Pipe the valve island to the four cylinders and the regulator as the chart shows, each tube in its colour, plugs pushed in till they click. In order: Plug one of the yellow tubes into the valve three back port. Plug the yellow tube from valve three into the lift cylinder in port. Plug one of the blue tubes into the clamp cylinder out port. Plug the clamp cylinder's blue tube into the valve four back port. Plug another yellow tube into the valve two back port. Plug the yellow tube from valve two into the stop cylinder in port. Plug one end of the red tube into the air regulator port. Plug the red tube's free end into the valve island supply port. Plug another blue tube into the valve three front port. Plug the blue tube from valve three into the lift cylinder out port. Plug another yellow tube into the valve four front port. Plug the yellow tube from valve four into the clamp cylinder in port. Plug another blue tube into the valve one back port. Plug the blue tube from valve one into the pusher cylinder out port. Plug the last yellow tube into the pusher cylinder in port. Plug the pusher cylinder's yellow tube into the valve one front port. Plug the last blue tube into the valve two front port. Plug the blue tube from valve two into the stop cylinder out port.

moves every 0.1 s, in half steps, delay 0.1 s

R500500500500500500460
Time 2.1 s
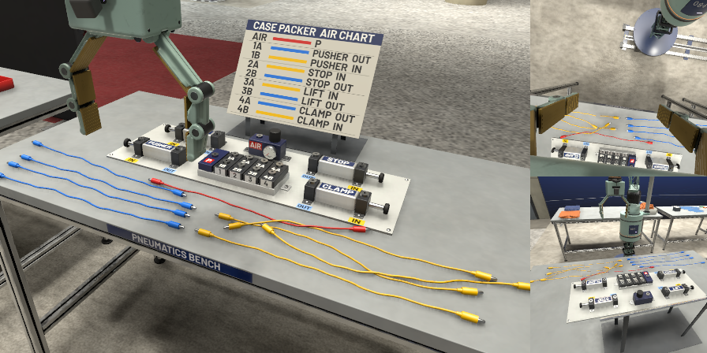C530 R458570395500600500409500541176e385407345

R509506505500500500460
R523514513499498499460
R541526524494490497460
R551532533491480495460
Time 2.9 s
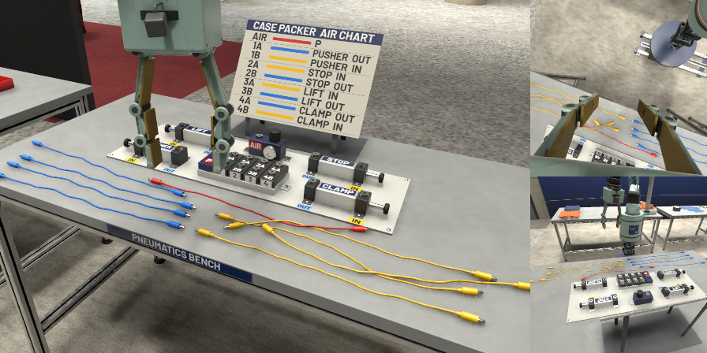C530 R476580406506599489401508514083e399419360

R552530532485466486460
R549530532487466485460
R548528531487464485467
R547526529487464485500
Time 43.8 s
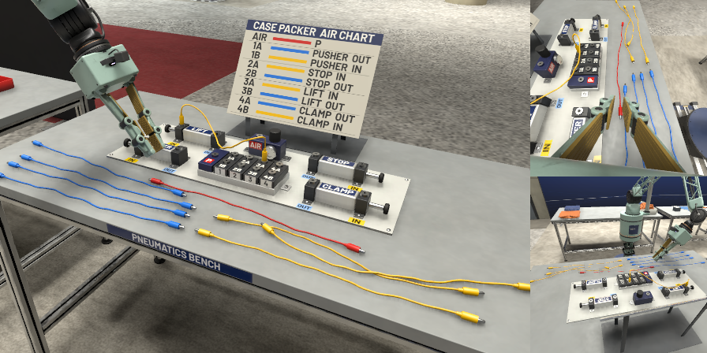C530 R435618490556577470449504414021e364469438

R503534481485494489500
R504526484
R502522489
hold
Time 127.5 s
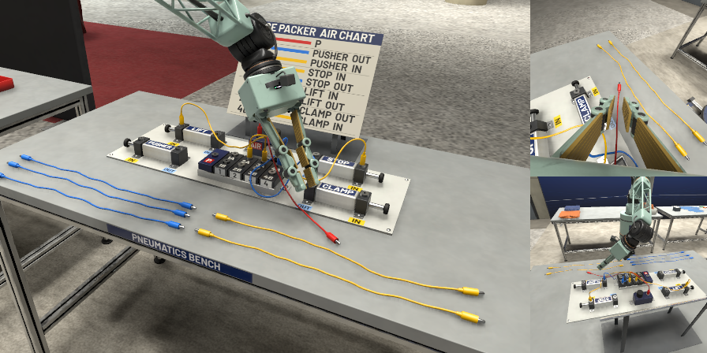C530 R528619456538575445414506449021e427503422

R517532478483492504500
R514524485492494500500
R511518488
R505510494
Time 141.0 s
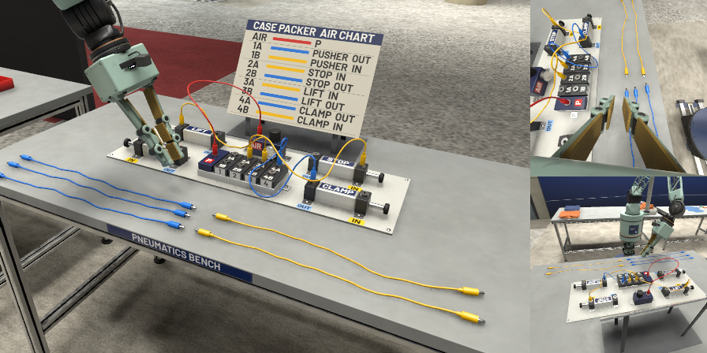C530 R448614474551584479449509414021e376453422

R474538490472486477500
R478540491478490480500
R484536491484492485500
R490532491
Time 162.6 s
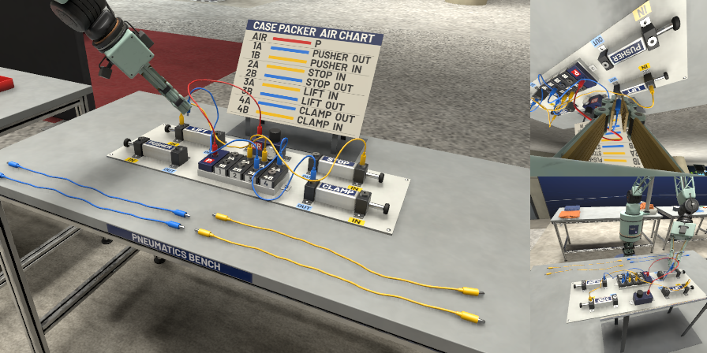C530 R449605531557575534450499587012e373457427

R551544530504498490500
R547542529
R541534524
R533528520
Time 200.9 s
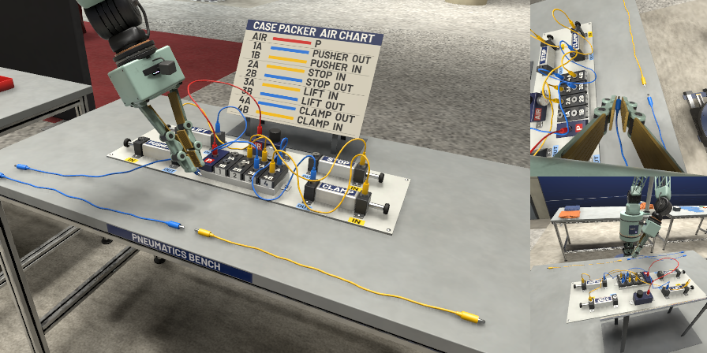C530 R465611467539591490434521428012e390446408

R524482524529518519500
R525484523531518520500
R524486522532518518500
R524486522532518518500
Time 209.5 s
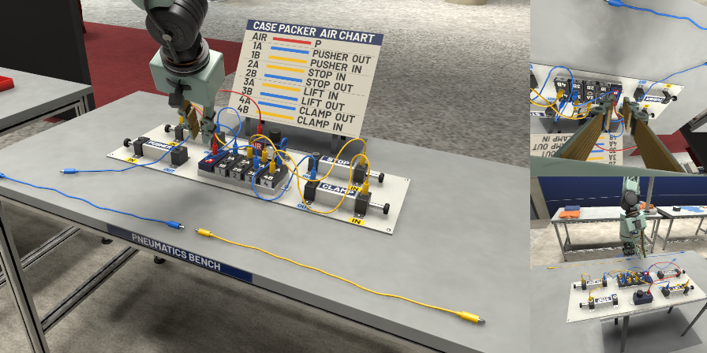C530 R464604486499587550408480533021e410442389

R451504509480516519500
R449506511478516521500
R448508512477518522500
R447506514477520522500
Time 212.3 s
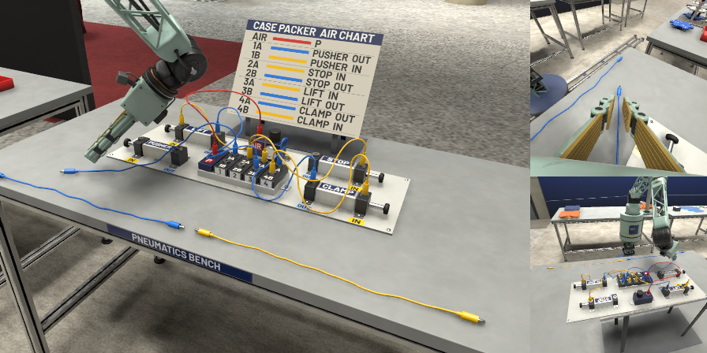C530 R397626501429571494492500600021e408489430

hold
hold
hold
R484508499
R464516497
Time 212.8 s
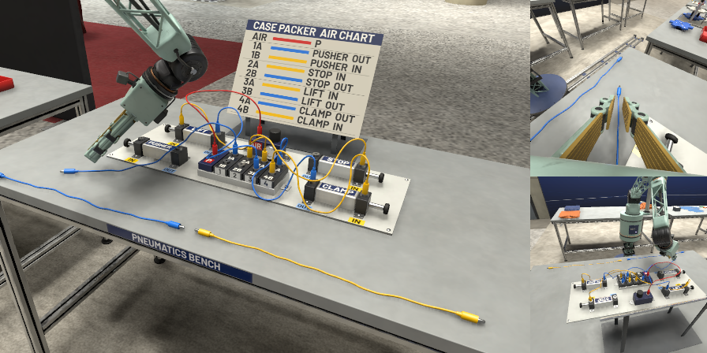C530 R396626501429571494492500600021e407489430

R449522496
R445524495
R447526495
R457526496
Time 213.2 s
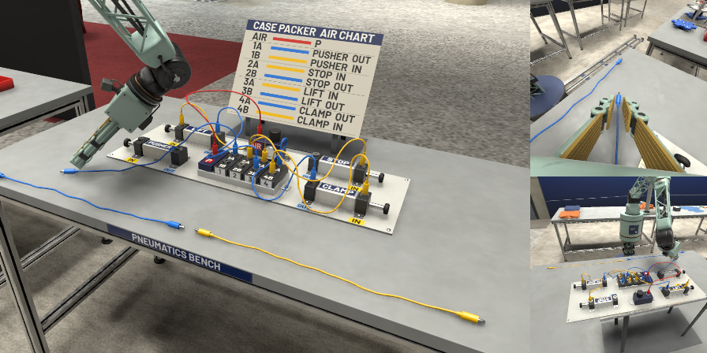C530 R384631500429571494492500600021e402488433

R474524498
R486520501
R493512499
hold
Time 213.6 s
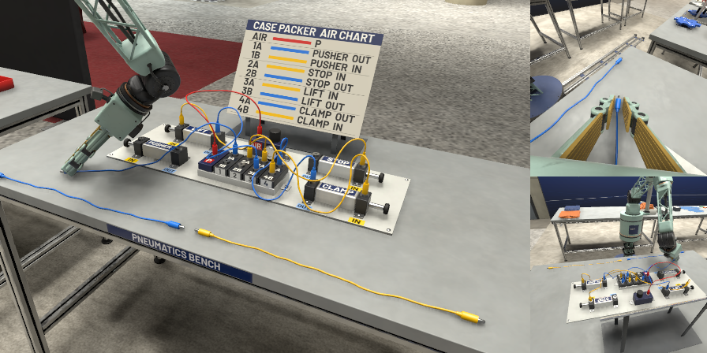C530 R381636499429571494492500600021e400489434

hold
hold
R499500501500500500490
R499500501500500500479
R500500500
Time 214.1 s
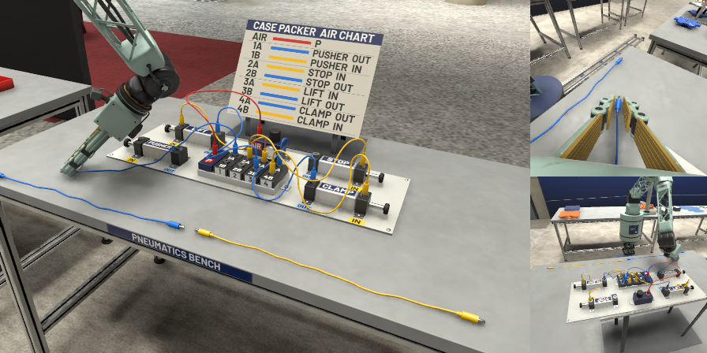C530 R380636499430571494492500600021e400489434

hold
hold
hold
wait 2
R504482501
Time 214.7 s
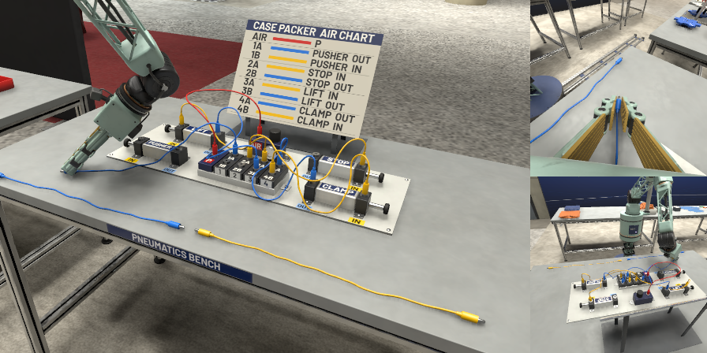C530 R380636499430571494492500600012e400489434

R511464502501500499500
R517444502501498490500
R520436505503498481500
R526436507504496472500
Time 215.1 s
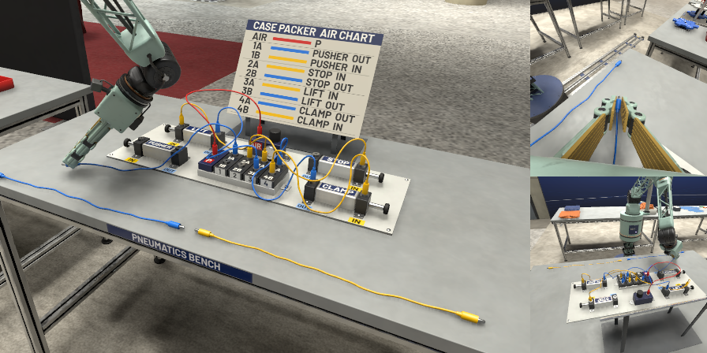C530 R383627500432574495492499600012e398479430

R531444507506496464500
R533456509504496460500
R534462507504496460500
R533472509505494459500
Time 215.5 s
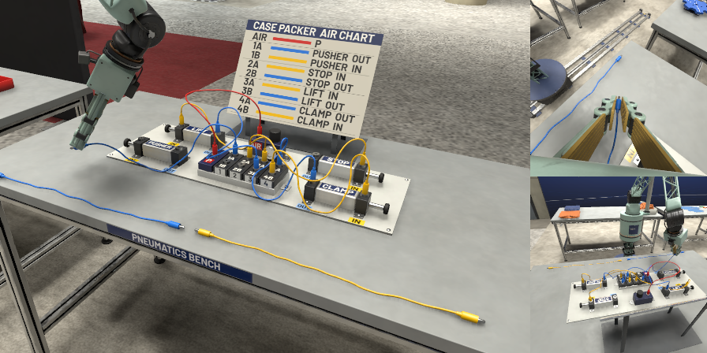C530 R390616501452588498490497599012e388462424

R533478509505494459500
R531482507505496459500
R530486506505496459500
R530488506507496457500
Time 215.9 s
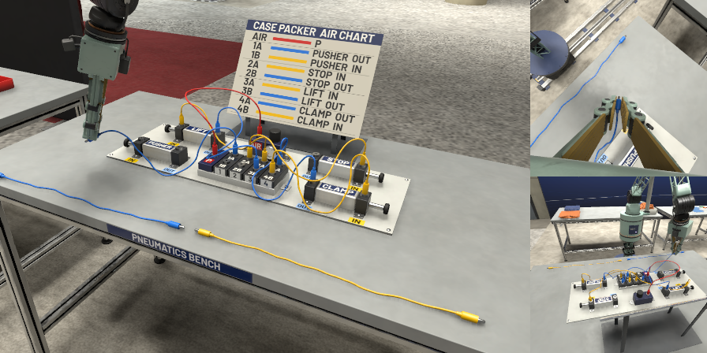C530 R397611503477597501485496599012e378451420

R529490507507496457500
R529490507507496457500
R529490507505496456500
R527492506505498459500
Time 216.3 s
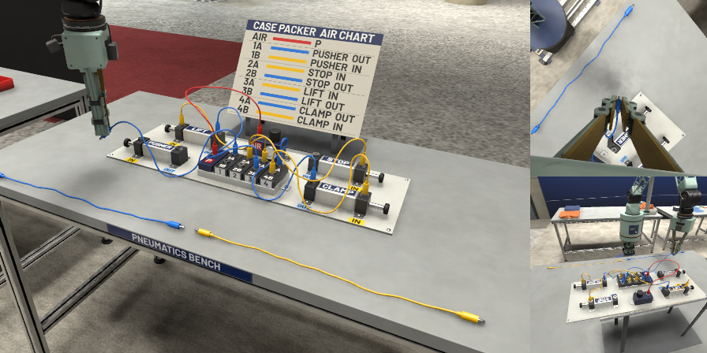C530 R403609504505600506481495598012e367444417

R527494506505498459500
R527498506505496462500
R526498507506496464500
R526500507506498464500
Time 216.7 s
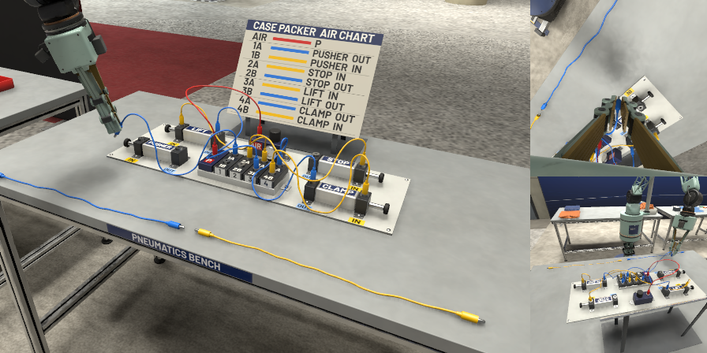C530 R409608505531595511477496597012e359442418

R527502506506498464500
R530504509506498464500
R534508510506498464500
R540514512506496464500
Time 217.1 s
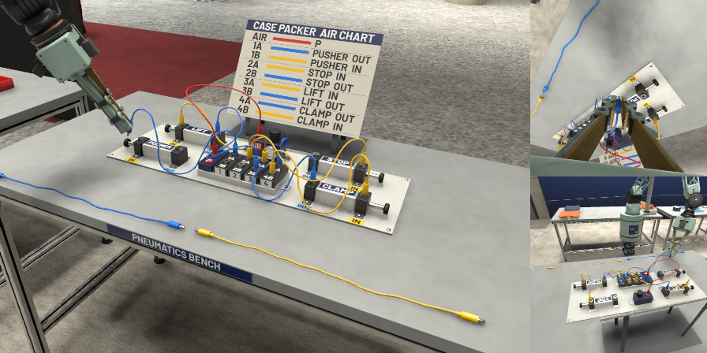C530 R416608507551585515475498597012e355445423

R547522514507496463500
R556528516507498469500
R562530519503498481500
R560528517
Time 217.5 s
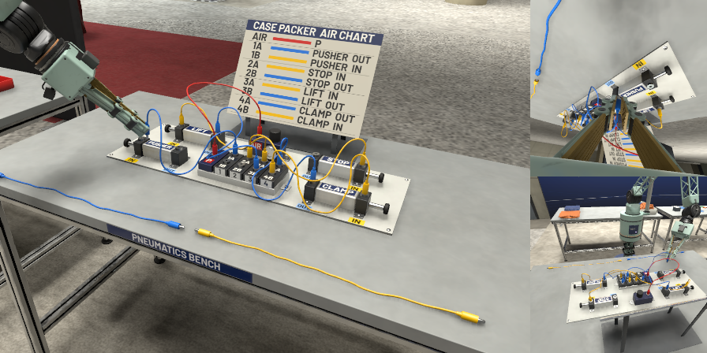C530 R426613510567571519473500596012e356455431

R552522515
R543516512
R537512510
R530510509
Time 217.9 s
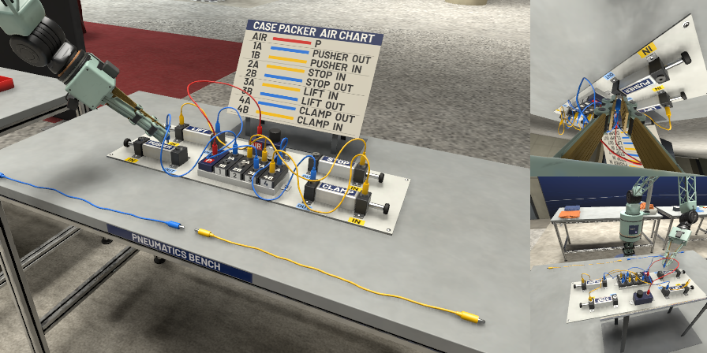C530 R437617513568571519473501596012e362460433

R523508508
R516506504
hold
hold
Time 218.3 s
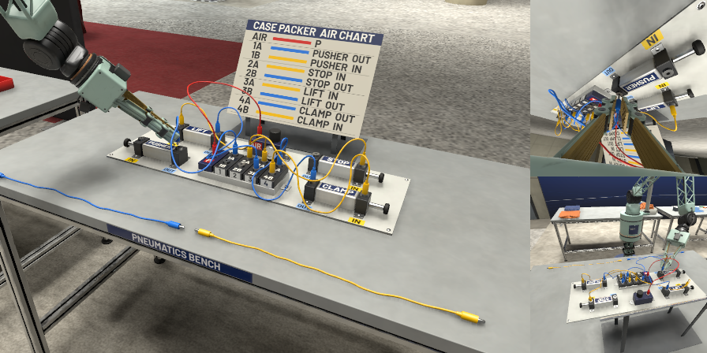C530 R441618514568570519472500596012e365462433

R500500500
hold
hold
hold
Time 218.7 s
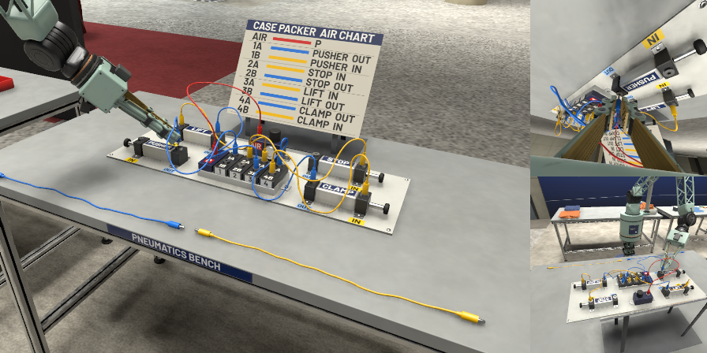C530 R441618514568570519472500596012e365462433

hold
hold
hold
hold
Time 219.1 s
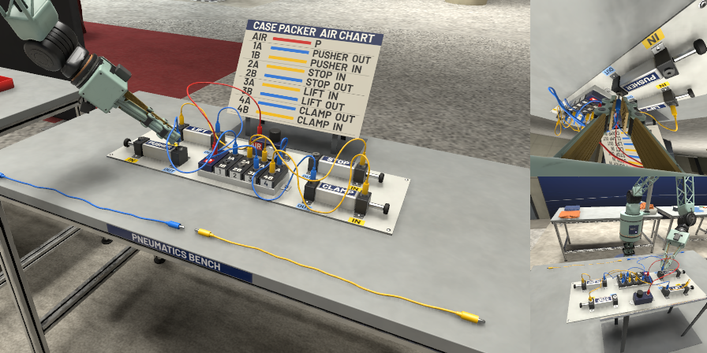C530 R441618514568570520472500596012e365462433

hold
R500502500501500499500
R500506500
R500510500500500497500
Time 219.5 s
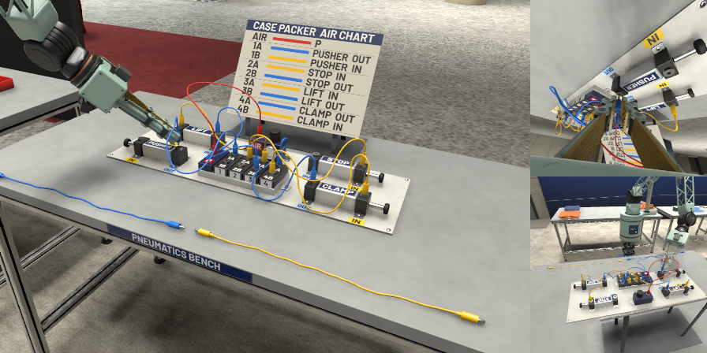C530 R441619514569570520472500596012e365462433

R500512500
R500512500
R500510500
R500514500
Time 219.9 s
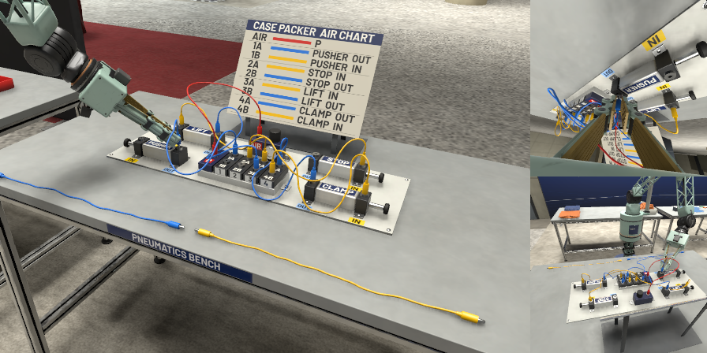C530 R441621514570569520472500596012e364464435

R500516500
R500518500
R499520499
R499522499500500503500
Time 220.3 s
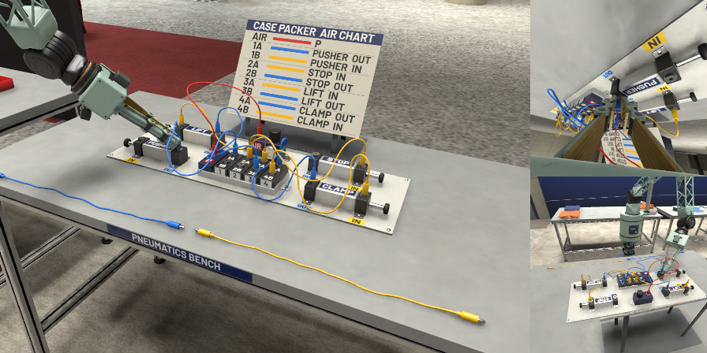C530 R441622514570568520473500596012e364466436

R500524500
R500518500
hold
hold
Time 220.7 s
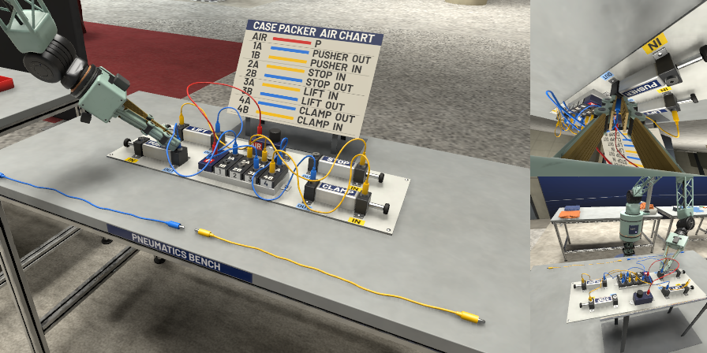C530 R441623514571568520473500596012e364467436

R500506500
R501498499
R500496500
R500496500
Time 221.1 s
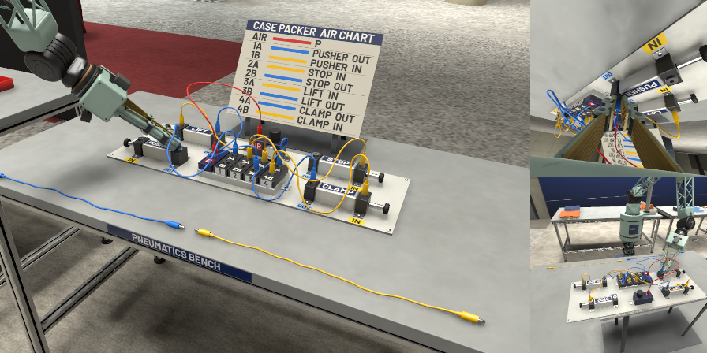C530 R441623514569569519473500596012e365465435

hold
hold
hold
hold
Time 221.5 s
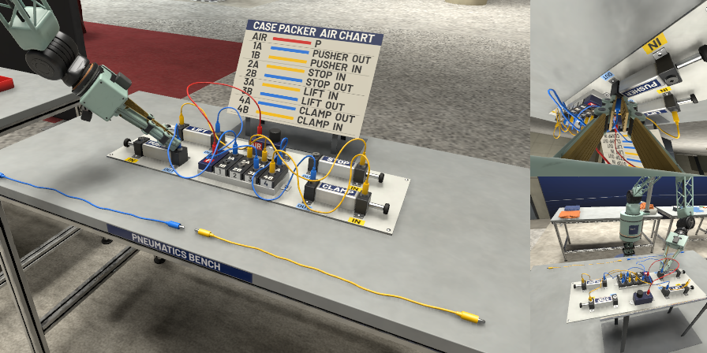C530 R441623514569570519473500596012e365465436

R500498500501500499510
R500500500500500500509
hold
R499502499
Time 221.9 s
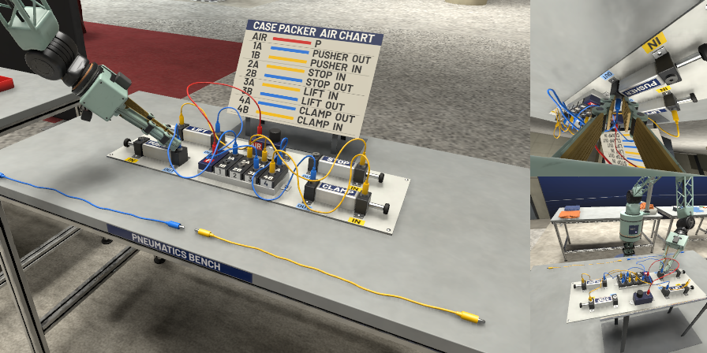C530 R441623514569569520472500596022e365465435

hold
hold
hold
hold
R487488496
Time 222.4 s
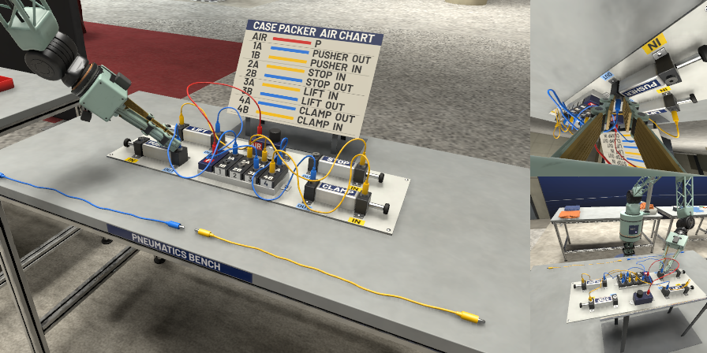C530 R441623514569569520472500596021e365465435

R473474491
R457456488
R451448485499502504500
R448438471498506514500
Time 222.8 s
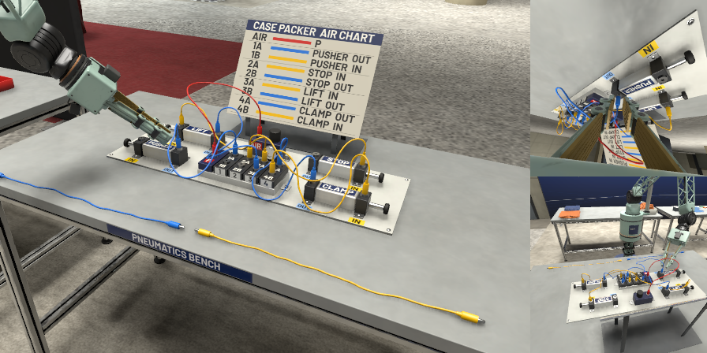C530 R433615512569570521472499596021e359457431

R454430458501510525500
R485446437501512534500
R519468423500512538500
R542490427500512538500
